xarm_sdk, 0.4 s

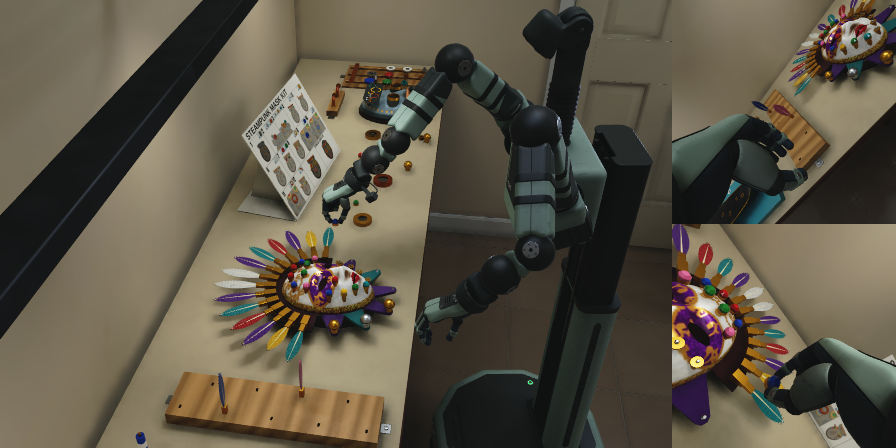R 559 -47 164, 1 0 -100, 100 -10 1, 5, tips 13 27 104, 13 51 105, 6 37 55, -8 36 48. L 353 441 239, 0 0 -100, -98 18 0, 27, tips 13 -20 104, 18 -58 105, 3 -59 105, -10 -59 102. Base. Camera 534 1455 1249, 1 -81 -59, -100 0 -1
right.set_servo_cartesian([558.7, -47.2, 163.7, 179.5, 0.2, 84.5])
right.set_gripper_position(50)
right.move_thumb(12.6, 26.8, 104.0)
right.move_index(13.3, 51.3, 105.0)
right.move_middle(5.9, 36.9, 54.5)
right.move_ring(-8.3, 35.8, 48.4)
left.set_servo_cartesian([352.9, 441.2, 239.0, 179.9, 0.1, -100.4])
left.set_gripper_position(280)
left.move_thumb(12.6, -19.6, 104.3)
left.move_index(17.6, -58.4, 105.3)
left.move_middle(3.0, -59.1, 104.9)
left.move_ring(-10.4, -59.0, 102.0)
base.move(0.0, 0.0, 0.0)

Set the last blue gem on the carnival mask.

right.set_servo_cartesian([558.3, -48.4, 163.5, 179.4, 0.1, 84.5])
right.set_gripper_position(0)
right.move_thumb(13.4, 33.3, 102.2)
right.move_index(14.1, 46.1, 103.7)
right.move_middle(5.9, 36.9, 54.4)
left.set_servo_cartesian([352.6, 439.8, 239.7, 179.9, 0.2, -100.4])
left.set_gripper_position(277)
left.move_thumb(12.6, -19.3, 104.3)
left.move_index(17.6, -58.9, 105.3)
left.move_middle(3.0, -59.2, 104.8)
left.move_ring(-10.3, -59.1, 102.6)
base.move(-12.4, 25.7, 6.7)
